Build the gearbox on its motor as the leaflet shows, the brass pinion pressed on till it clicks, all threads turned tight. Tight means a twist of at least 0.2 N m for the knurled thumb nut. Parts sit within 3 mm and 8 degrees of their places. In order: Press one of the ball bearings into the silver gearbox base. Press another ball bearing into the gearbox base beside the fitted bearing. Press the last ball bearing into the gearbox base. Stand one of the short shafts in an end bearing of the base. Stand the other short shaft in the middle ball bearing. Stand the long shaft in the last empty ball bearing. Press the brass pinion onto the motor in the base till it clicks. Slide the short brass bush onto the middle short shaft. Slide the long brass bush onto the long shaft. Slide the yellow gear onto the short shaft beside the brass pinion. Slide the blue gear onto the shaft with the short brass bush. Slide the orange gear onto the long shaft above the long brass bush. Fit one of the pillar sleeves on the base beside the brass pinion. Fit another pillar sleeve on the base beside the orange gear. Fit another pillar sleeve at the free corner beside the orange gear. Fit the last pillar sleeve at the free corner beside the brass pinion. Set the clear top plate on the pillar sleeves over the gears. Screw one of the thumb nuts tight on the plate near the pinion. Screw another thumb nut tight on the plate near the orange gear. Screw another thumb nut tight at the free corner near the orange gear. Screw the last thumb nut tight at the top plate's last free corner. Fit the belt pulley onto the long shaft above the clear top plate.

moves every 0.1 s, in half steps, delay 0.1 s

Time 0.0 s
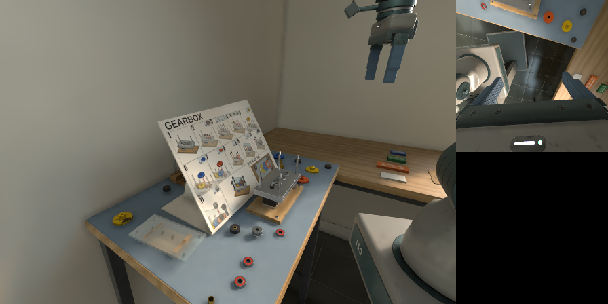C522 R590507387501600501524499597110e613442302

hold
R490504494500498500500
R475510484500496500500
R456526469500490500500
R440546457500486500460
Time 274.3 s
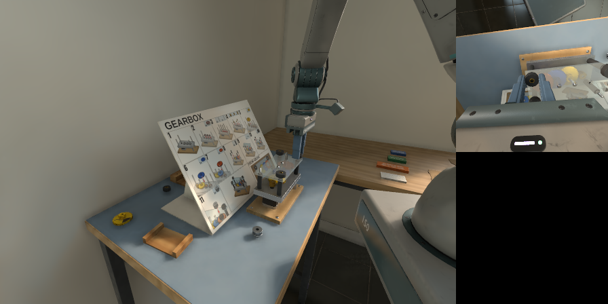C522 R550562399499600500441500419024e550437342

hold
R500500500
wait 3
R500500500500500500510
R500500500500500500509
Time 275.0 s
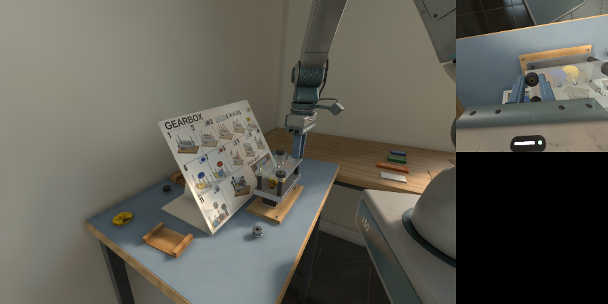C522 R550562399499600500440500420024e550437342

hold
hold
R500500500500480500500
R502500501500436500500
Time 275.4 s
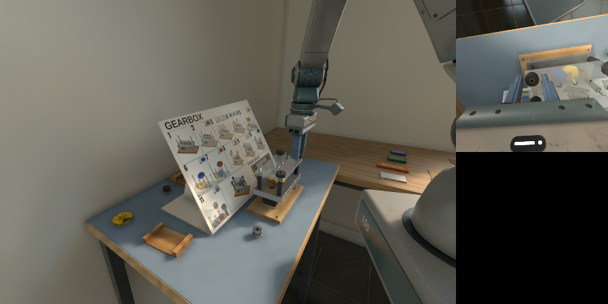C522 R550562399499600500440500420033e550437342

R502500501500396500500
R502500501500376500500
R500500500500372500500
R500498500500372500500
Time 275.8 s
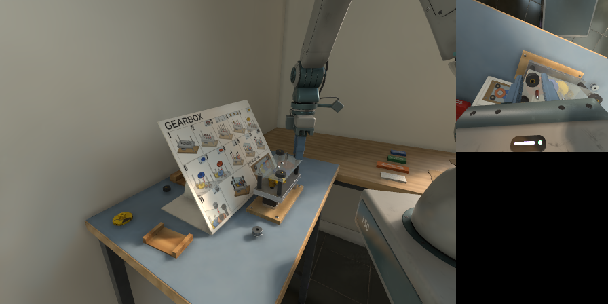C522 R550562399500600500497500400033e555435344

R500500500499372502500
R500500500499374502500
R502500501502374501500
R500500500502372501500
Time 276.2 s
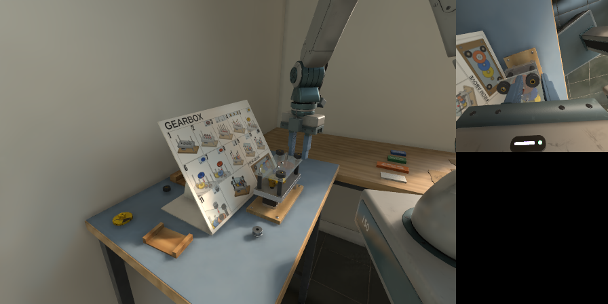C522 R550562399500600499576499435033e561434346

R500500500500372500500
R500500500500374500500
R500500500500374500500
R501498498500372500500
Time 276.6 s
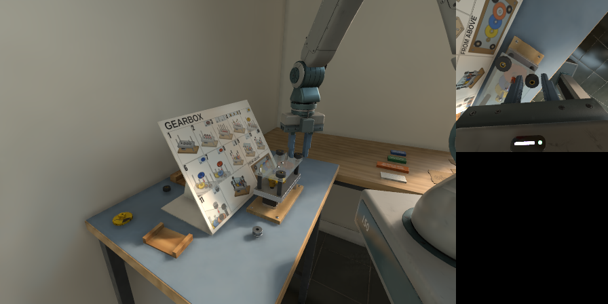C522 R550562399501600500598499519033e567433348

R500498500500372500500
R500500500499374502500
R500502500499374502500e535502515
R500500500500372500500
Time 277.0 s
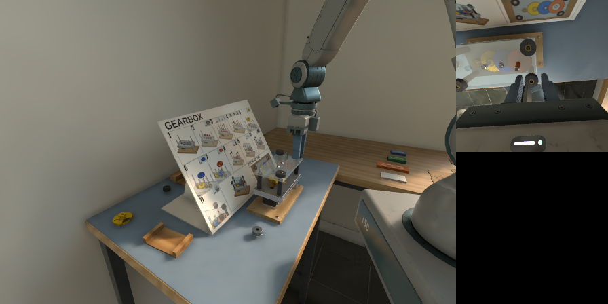C522 R550562399500600500546500589033e573433350

R500500500500372500500
R500500500500372500500
R500500500500374500500
R500500500500374500500
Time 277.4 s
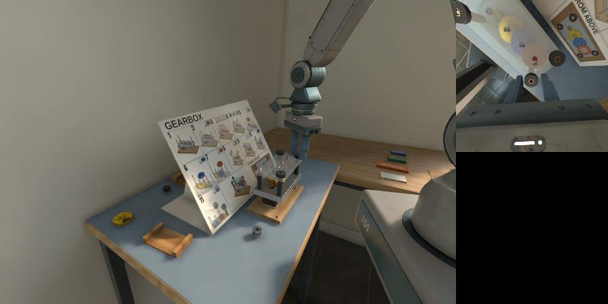C522 R550562399500600500459500591033e579434353

R501500498499392502467
R500500500499438502500
hold
hold
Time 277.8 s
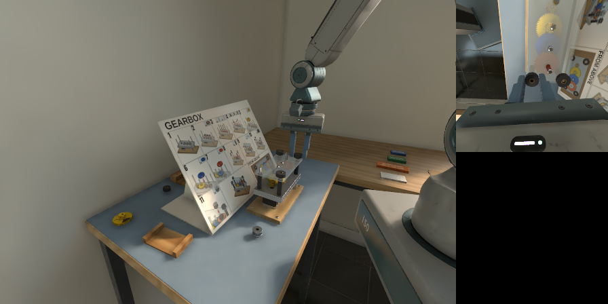C522 R550562399500600500409500542025e585435355

R499500502502518501500
R499500502502564501500
R499500502500606500500
R499500502501624498500
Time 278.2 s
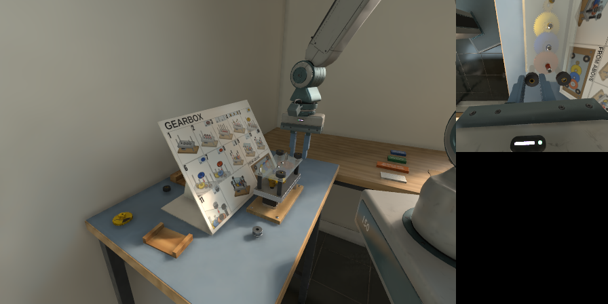C522 R551562399500600500418500557025e583434355

R499500502501628498500
R499500502501630498500
R499500502500630500500
R498500503500628500500e477498492
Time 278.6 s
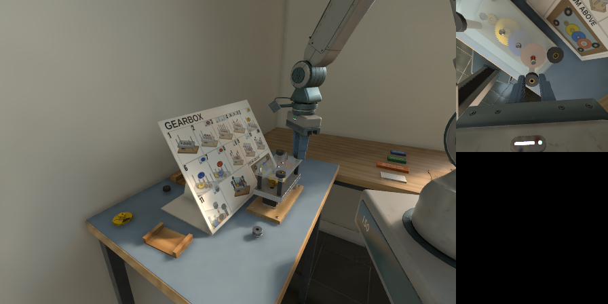C522 R551562399500600500492500600025e577433352

R498500503500628500500
R498500503500628500500
R498500503500630500500
R500500504500630500500
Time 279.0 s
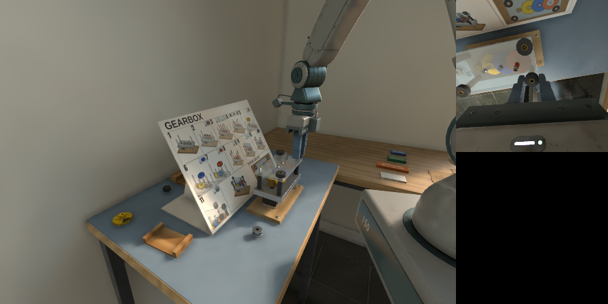C522 R551562399500600500572500569025e571433350

R500500504500630500500
R500500504500628500500
R500500504500628500500
R500500504501630498500
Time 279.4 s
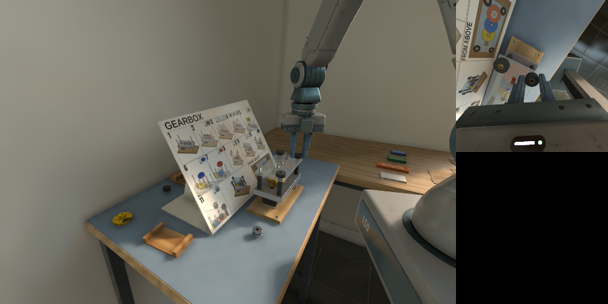C522 R550562399500600500599500487025e565433348

R500500504499630497500
R500500504499630497500
R500500504500630500500
R501500503501628498500
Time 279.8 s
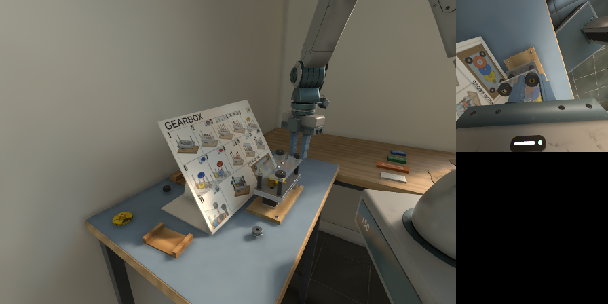C522 R550562399500600499551499414025e559434345

R502500504501628498500e467508488
R501500503498628499500
R501500503500610500500
R501500503500564500500
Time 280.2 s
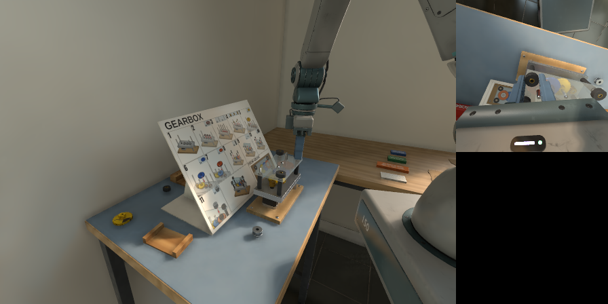C522 R550562399499600500465499406025e552436343

hold
hold
R501500503500500500510
R501500503500500500508
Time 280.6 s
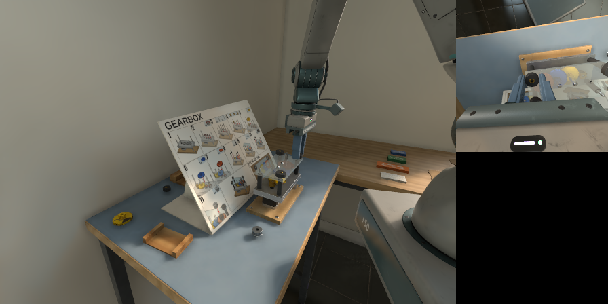C522 R550562399499600500440499420025e549437342

hold
hold
R501500498500498500500
R501500498500460500500
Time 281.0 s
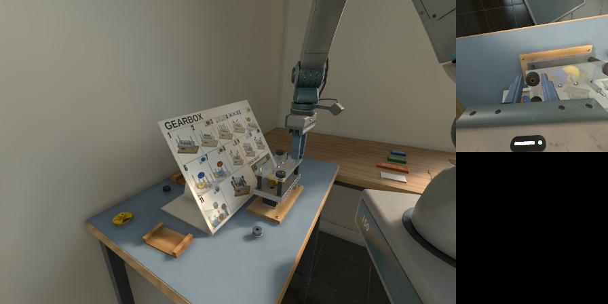C522 R550562399499600500440499420033e549437342

R500500500500414500500
R500500500500382500500
R500500500500374500500
R500500500500372500500
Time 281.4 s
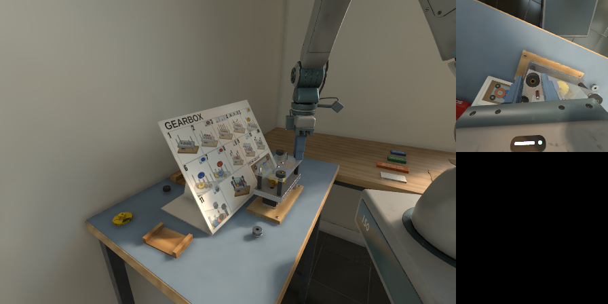C522 R550562399500600499497499400033e553436344

R500498500502374501500
R500500500502374501500
R500500500500372500500
R501500498500372500500
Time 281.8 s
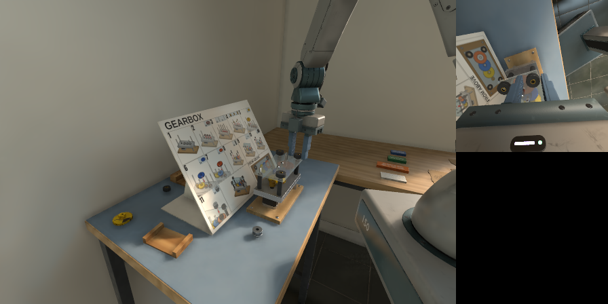C522 R550562399500600500576500435033e560434346

R500500500500374500500
R502500501500374500500
R500500500500372500500
R500500500500372500500
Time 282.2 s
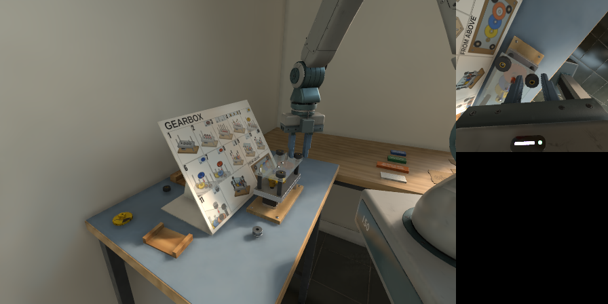C522 R550562399501600500598499519033e566433348

R500500500500372500500
R500500500500374500500
R500500500500374500500e536502514
R501500498500372500500
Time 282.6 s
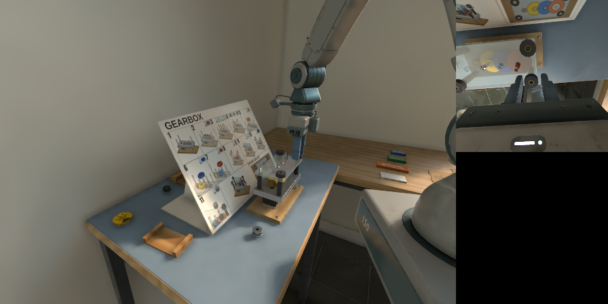C522 R550562399500600501546499589033e572433350

R501498498500372500500
R500500500499374502500
R500500500500374500500
R502500501500374500500
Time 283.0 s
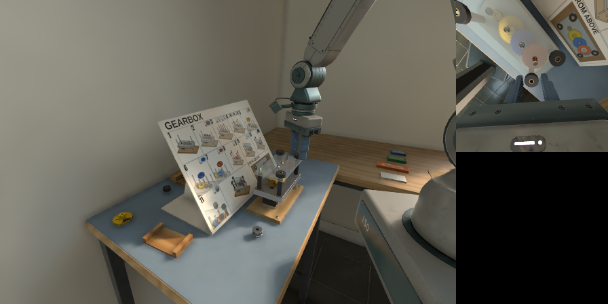C522 R550562399500600500460500591033e579434353

R500500500500376500467
R498500499500414500500
R499500502500462500500
hold
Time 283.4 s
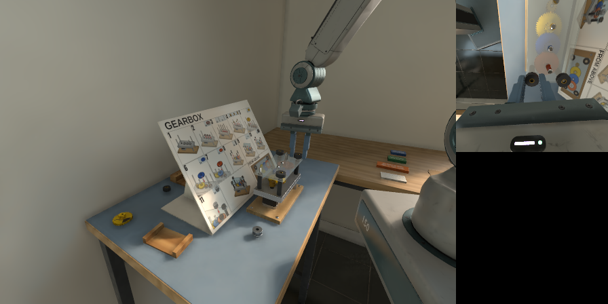C522 R551562399500600500410500543025e585435355

R500500500500502500500
R500500500500540500500
R500500500500588500500
R499500502500618500500
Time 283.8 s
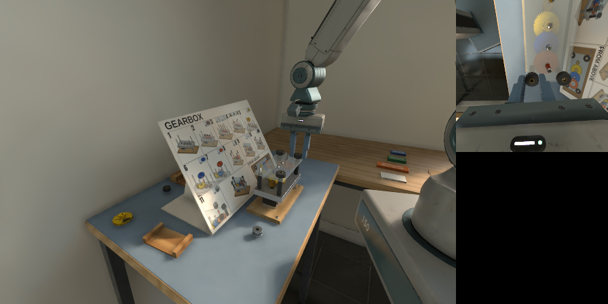C522 R551562399500600500418500557025e584435355

R499500502500626500500
R499500502500628500500
R499500502500628500500
R498500503500628500500
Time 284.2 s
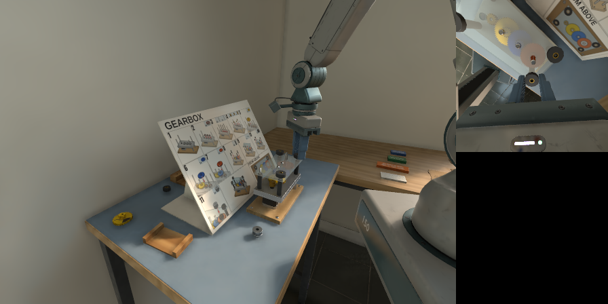C522 R551562399500600500492500600025e578434353

R498500503501628498500
R498500503498628499500
R498500503500628500500
R498500503500628500500
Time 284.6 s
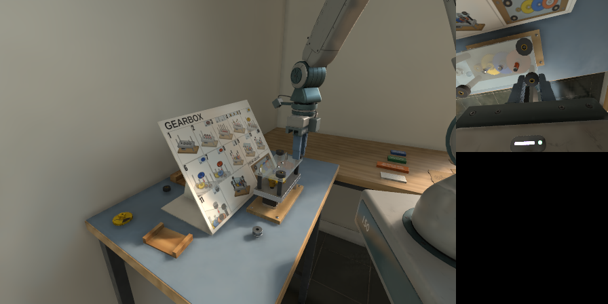C522 R551562399501600500573500569025e572433350

R498500506500628500500
R498502506501628498500
R500502504501628498500e474502493
R500502504501628498500
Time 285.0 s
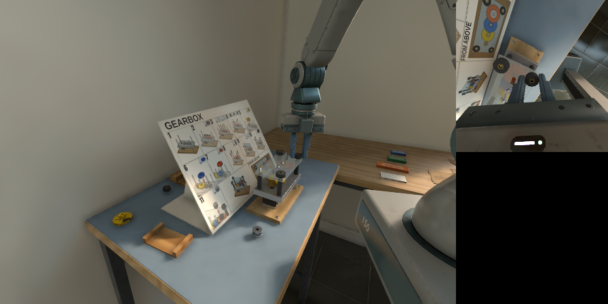C522 R550562398500600499599500486025e565434348

R501502506501628498500
R501502506501628498500
R501502506501628498500
R501502506499628497500
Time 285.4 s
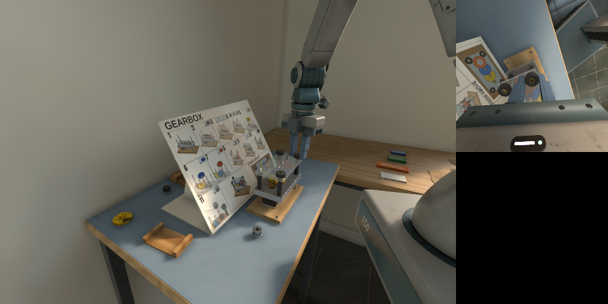C522 R550562399499600499551500414025e560434346

R502502504499628497500
R502502504499628497500
R501502503500624500500
R501500503500586500500
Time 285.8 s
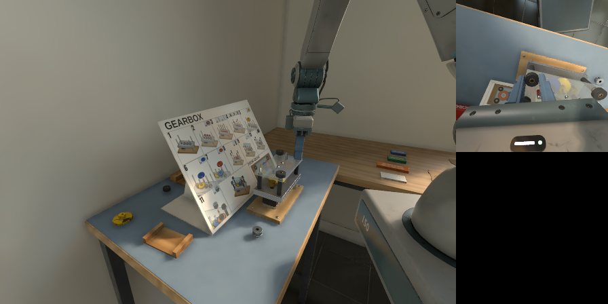C522 R550562399499600500464500407025e552436343

R501500503500538500500
hold
hold
R501500503500500500510
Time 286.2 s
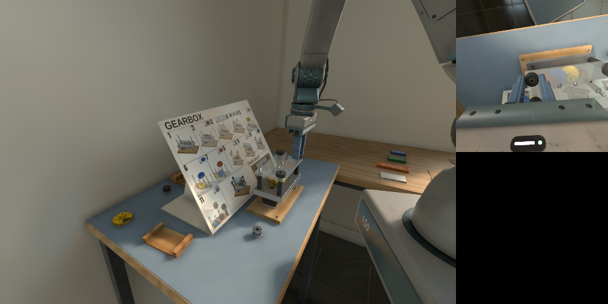C522 R550562399499600500440500420025e549437342

R501500503500500500508
hold
hold
R501500498498488499500
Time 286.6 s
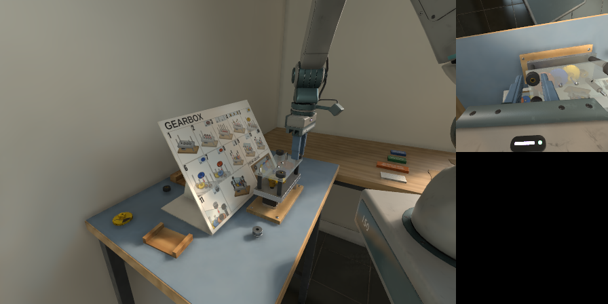C522 R550562399499600500440500420033e549437342

R501502498500458500500
R500502500500426500500
R500500500500398500500
R500498500500382500500
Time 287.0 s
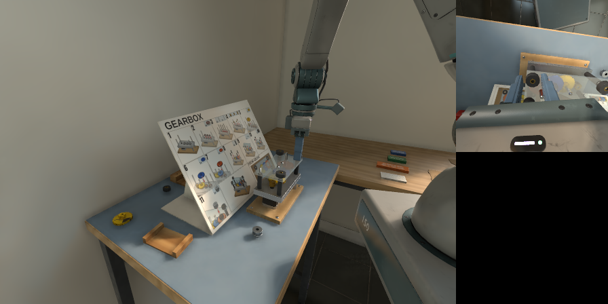C522 R550563399500600499472499404033e551436343

R500500500502374501500
R501500498502372501500
R500500500500372500500e541492514
R500500500500372500500
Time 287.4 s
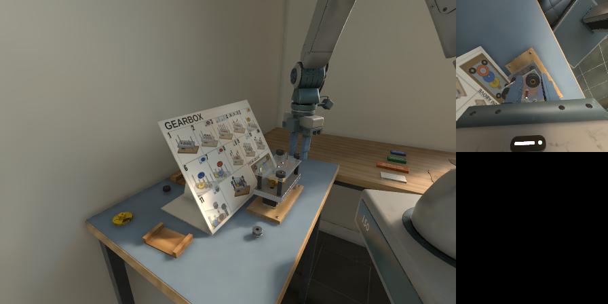C522 R550563399500600500556500417033e558435345

R502498501500374500500
R501498498500374500500
R500500500500374500500
R500500500499372502500
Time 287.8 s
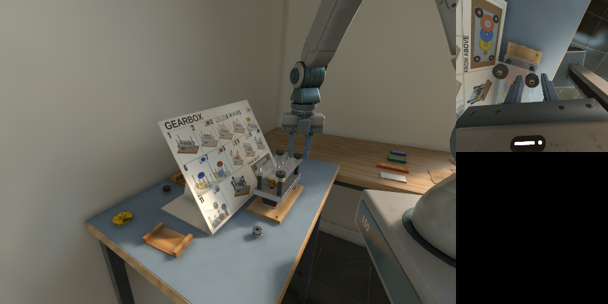C522 R550562399500600500600500492033e565434348

R500500500500372500500
R500500500500372500500
R500500500500374500500
R500500500500374500500
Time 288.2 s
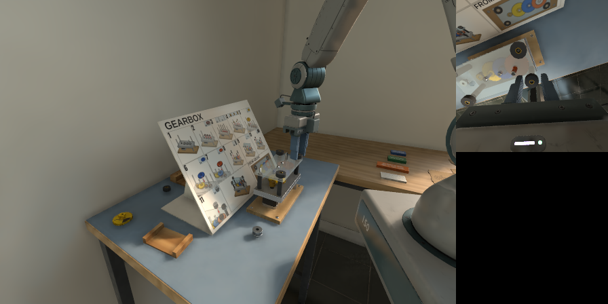C522 R550562399500600500568499573033e571433350

R500500500500374500500
R500500500500372500500
R500500500499372502500
R500500500499372502500
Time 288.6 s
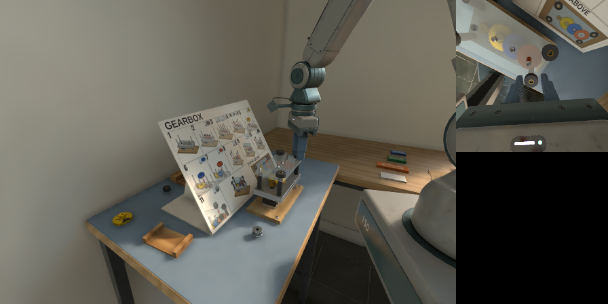C522 R550562399500600501485500599033e576434352

R500500500500374500500
R500500500500374500500
R500500500500374500500e541508517
R500500500499380502500
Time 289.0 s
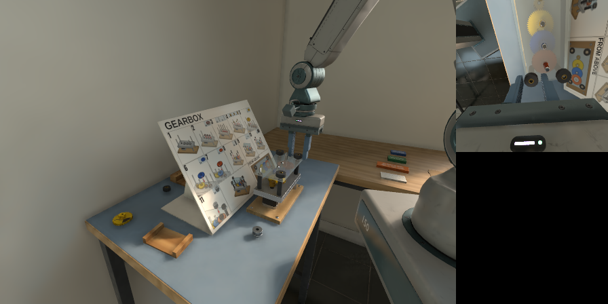C522 R550562399500600500414500550033e583434355

R500500500499396502500
R500500500499424502500
R500500500502460501500
hold
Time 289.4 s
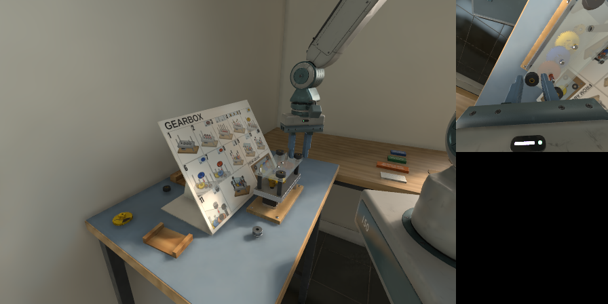C522 R550562399500600500401500488033e590436358

hold
R501500498500500500467
hold
hold
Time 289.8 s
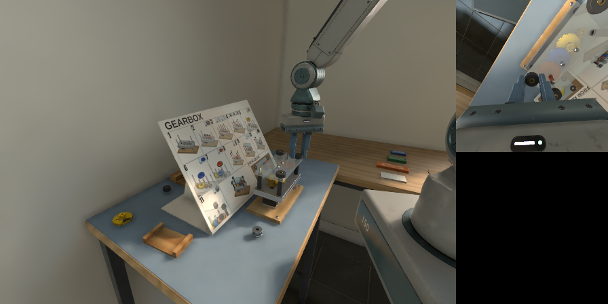C522 R550562399499600501401500485025e590436358

hold
R500500500498502499500
R500500500498526499500
R500500500500560500500
R500500500500592500500
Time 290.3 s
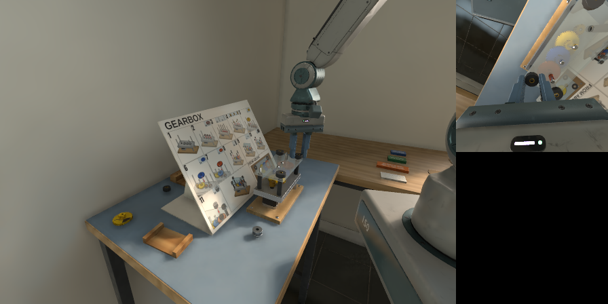C522 R550562399500600500400500497025e590436358

R500500500500614500500
R500500500500624500500
R498500499499626497500
R497500501499626497500
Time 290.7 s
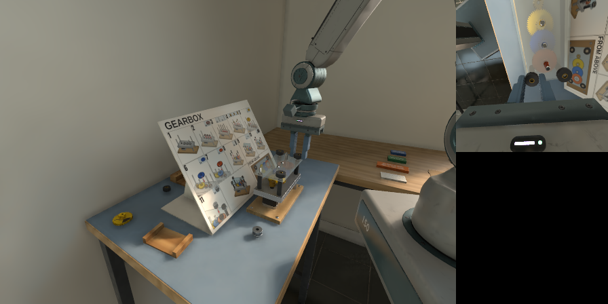C522 R551563399499600500428499569025e584435355

R497500501498628499500
R497500501500628500500
R498500503500628500500
R498500503500628500500
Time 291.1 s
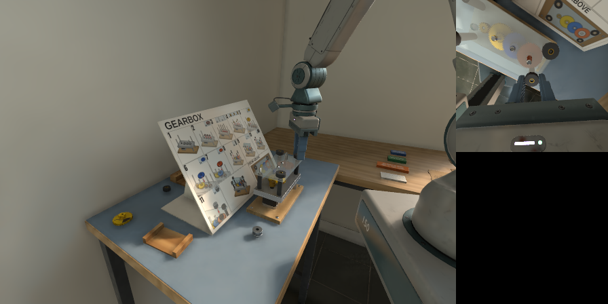C522 R551563399500600500509500600025e577434352

R498500503500628500500
R497500505498626499500
R497500505498626499500
R497500505501628498500
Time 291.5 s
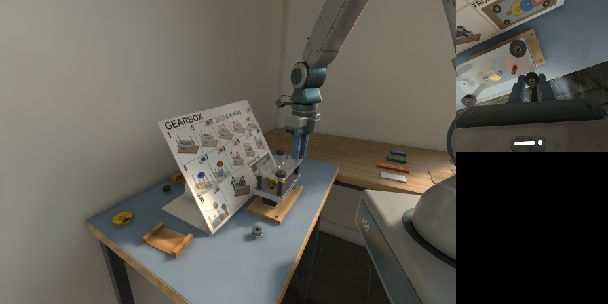C522 R551563398501600499583500555025e571433350

R498500506503628499500
R498500506501628498500
R498500506501626498500
R500500507501612498500
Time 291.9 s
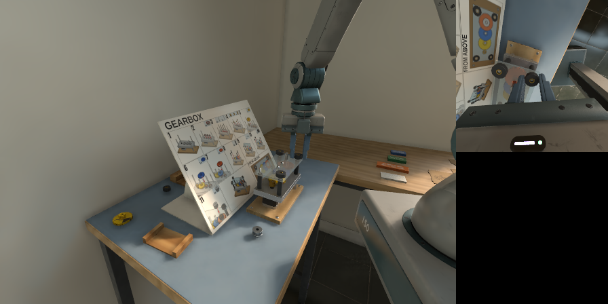C522 R550563398500600499595500469025e564434348

R501500506501596498500
R501500506501578498500
R501500506501566498500e486502496
R501500506501560498500
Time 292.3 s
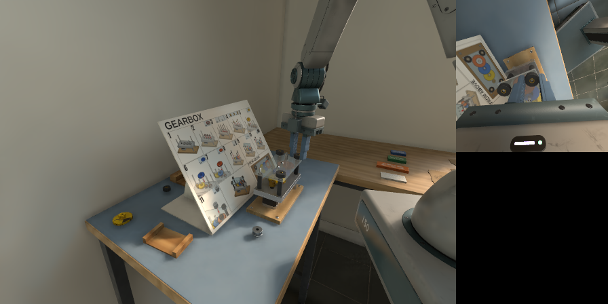C522 R550563398499600499557500418025e559435346

R502500504501560498500
R502500504499560497500
R502500504499558497500
R502500504499558497500
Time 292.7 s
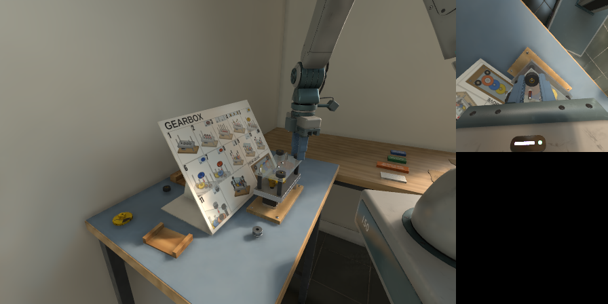C522 R550563399499600500518500402025e557435345

R502500504501560498500
R502500504500560500500
R502500504500558500500
R501500503500558500500
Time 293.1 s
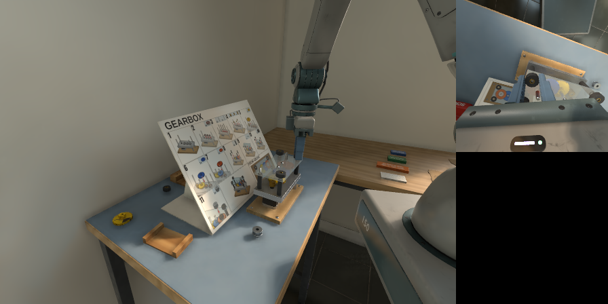C522 R550563399499600500477500403024e553436343

R500500504500560500500
R500500504500560500500
R500500504501560498500
R500500500500492500500
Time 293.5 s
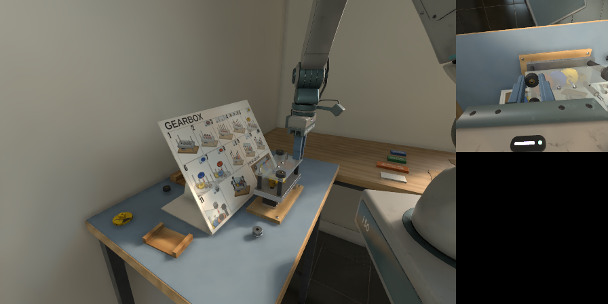C522 R550563399499600500440499420023e549437342

hold
hold
hold
hold
R500500500500496500512
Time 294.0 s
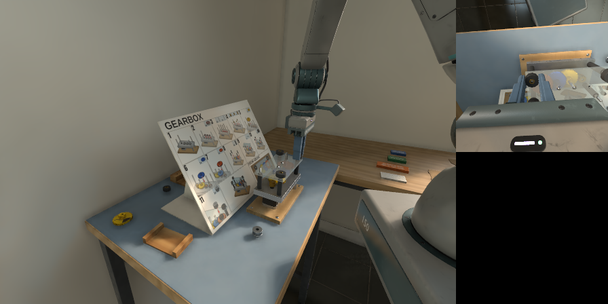C522 R550563399499600500446500416023e549437342

hold
hold
hold
R500498500
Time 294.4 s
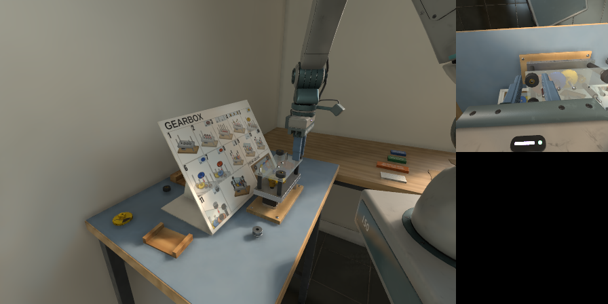C522 R550563399499600500448500415035e549437342

R498482499500498500500
R494462498500492500500
R475442494500474500500
R453430489500456500500
